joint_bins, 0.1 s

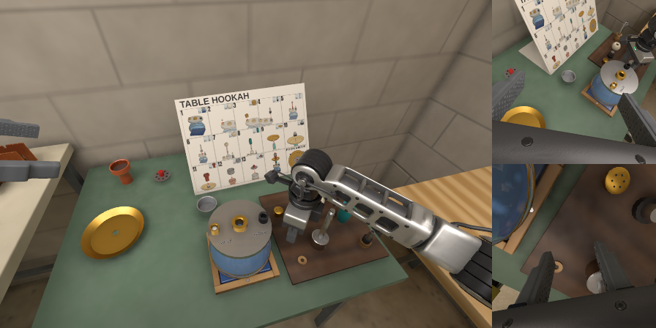R joints 42 28 -58 98 -130 98 -8, 416 -123 60, 0 0 -100, 89 -45 0, 47. L joints 8 46 37 133 -86 97 -12, 361 290 365, 58 -58 -57, -71 -71 0, 110. Torso joints 409. Base. Head 0 43. Camera 123 0 557, 73 0 -68, 0 -100 0

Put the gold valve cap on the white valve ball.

135 126 126 124 132 129 112 109 128 128 128 128 128 128 128 255 128 128 128 128 128 128
